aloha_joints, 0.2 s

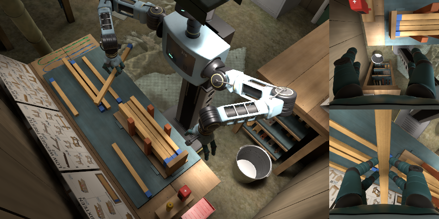R joints 92 70 -87 133 93 -93 -56, 354 -228 250, 0 -1 -100, -50 87 -1, 19, tips 18 -18 130, 19 17 130, -19 17 131, -19 -18 131. L joints 27 114 -10 123 -62 94 -67, 332 380 372, 0 0 -100, -5 -100 0, 112, tips 19 66 131, 19 -66 131, -19 -66 131, -19 66 131. Torso joints 803. Base. Camera 764 591 1414, -35 -35 -87, -77 64 5
[0.471, 1.994, -0.170, 2.139, -1.078, 1.635, -1.176, 1.00, 0.019, 0.066, 0.131, 0.019, -0.066, 0.131, -0.019, -0.066, 0.131, -0.019, 0.066, 0.131, 1.600, 1.221, -1.526, 2.327, 1.619, -1.627, -0.985, 0.17, 0.018, -0.018, 0.130, 0.019, 0.017, 0.130, -0.019, 0.017, 0.131, -0.019, -0.018, 0.131, 0.803, 0.000, 0.000, 0.000]

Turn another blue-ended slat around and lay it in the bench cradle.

[0.475, 1.994, -0.174, 2.139, -1.078, 1.635, -1.177, 1.00, 0.019, 0.066, 0.131, 0.019, -0.066, 0.131, -0.019, -0.066, 0.131, -0.019, 0.066, 0.131, 1.594, 0.878, -1.522, 2.222, 1.625, -1.616, -0.187, 0.04, 0.018, -0.009, 0.127, 0.019, 0.002, 0.124, -0.019, 0.001, 0.124, -0.019, -0.002, 0.124, 0.803, 0.000, 0.000, 0.000]
